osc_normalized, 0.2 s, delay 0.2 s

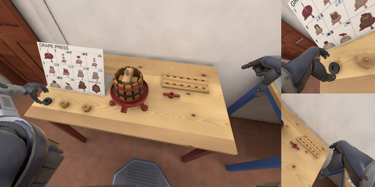R 471 -335 352, 17 4 -98, 96 21 18, 72, tips 16 -12 123, 16 105 124, 6 44 74, -10 40 66, -21 39 59. L 409 680 62, 0 -2 -100, -97 -26 1, 68, tips 15 -6 125, 24 -90 126, 6 -88 125, -10 -40 65, -21 -39 59. Base. Head 10 55. Camera 103 13 693, 56 10 -82, 17 -98 0

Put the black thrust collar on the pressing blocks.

[-0.002, -0.004, 0.002, 0.000, 0.000, 0.000, -0.50, 0.000, 0.000, 0.000, 0.000, 0.000, 0.000, 0.000, 0.000, 0.000, 0.000, 0.000, 0.000, 0.000, 0.000, 0.000, -0.002, -0.001, -0.003, 0.000, 0.000, 0.000, -0.41, 0.000, 0.000, 0.000, 0.000, 0.000, 0.000, 0.000, 0.000, 0.000, 0.000, 0.000, 0.000, 0.000, 0.000, 0.000, 0.000, 0.000, 0.000, 0.000, 0.000]
